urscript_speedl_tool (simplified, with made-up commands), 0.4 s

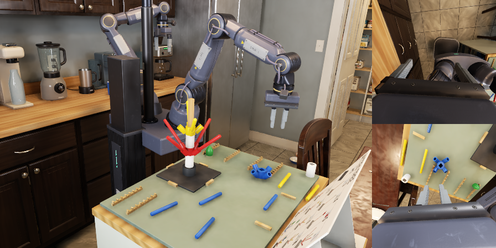R 339 356 1021, 1 100 10, -98 -1 18, 26. L -132 173 1794, 0 100 0, 66 0 -75, 110. Base. Camera 580, 1 33 94, 100 -2 0

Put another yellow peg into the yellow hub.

right: speedl(in_tool([0.117, -0.048, 0.165, 0.10, -0.47, 0.50]), a=5)
right: rq_move(195)
left: speedl(in_tool([0.000, 0.001, 0.000, 0.00, 0.00, 0.00]), a=5)
left: rq_move(0)
set_base([0.000, 0.000, 0.000])
